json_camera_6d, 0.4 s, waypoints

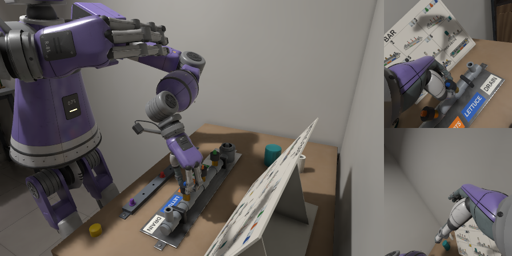R -99 -137 404, 52 -15 84, 83 -13 -54, 96, tips 15 -12 123, 21 106 124, 4 106 125, -13 107 122. L -16 155 659, 5 91 42, -65 -29 70, 23, tips 15 -26 124, 25 -64 126, 5 -64 126, -11 -43 56. Base. Camera 1356, -4 -91 -42
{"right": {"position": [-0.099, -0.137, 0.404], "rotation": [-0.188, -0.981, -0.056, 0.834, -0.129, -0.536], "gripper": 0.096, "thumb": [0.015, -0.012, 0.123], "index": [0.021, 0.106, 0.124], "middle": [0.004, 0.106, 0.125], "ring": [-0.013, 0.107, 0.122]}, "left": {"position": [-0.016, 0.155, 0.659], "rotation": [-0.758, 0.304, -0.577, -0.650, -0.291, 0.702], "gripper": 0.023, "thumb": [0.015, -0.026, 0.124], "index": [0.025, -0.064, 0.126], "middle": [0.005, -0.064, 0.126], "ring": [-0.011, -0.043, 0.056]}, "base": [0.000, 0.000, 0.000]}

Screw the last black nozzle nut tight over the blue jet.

{"right": {"position": [-0.099, -0.137, 0.404], "rotation": [-0.187, -0.981, -0.055, 0.834, -0.129, -0.537], "gripper": 0.096, "thumb": [0.015, -0.012, 0.123], "index": [0.021, 0.106, 0.124], "middle": [0.004, 0.106, 0.125], "ring": [-0.013, 0.107, 0.122]}, "left": {"position": [-0.018, 0.155, 0.660], "rotation": [-0.999, 0.040, 0.009, -0.009, -0.417, 0.909], "gripper": 0.009, "thumb": [0.017, -0.045, 0.118], "index": [0.023, -0.054, 0.123], "middle": [0.005, -0.055, 0.123], "ring": [-0.011, -0.043, 0.056]}, "base": [-0.001, 0.000, 0.000]}
